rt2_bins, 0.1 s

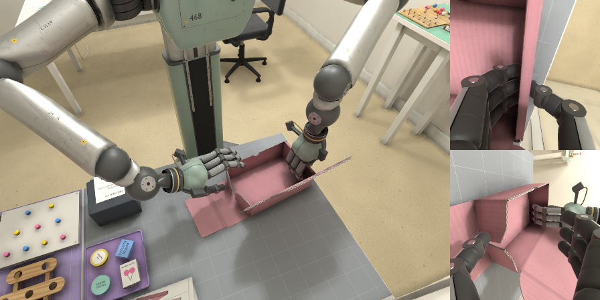R 483 -137 99, 0 90 -44, -2 44 90, 93, tips 0 -57 145, 23 54 147, 0 54 147, -23 54 147. L 531 93 35, 0 0 -100, -3 100 0, 4, tips 0 9 143, 23 -12 146, 0 -12 146, -23 -13 146. Base. Camera 846 -313 686, -58 27 -77, 45 89 -2

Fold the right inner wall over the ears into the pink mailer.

0 129 140 127 128 128 130 67 128 128 128 128 128 128 128 128 128 128 128 128 128 128 128 128 128 128 254 128 128 128 128 128 128 128 128 128 128 128 128 128 128 128
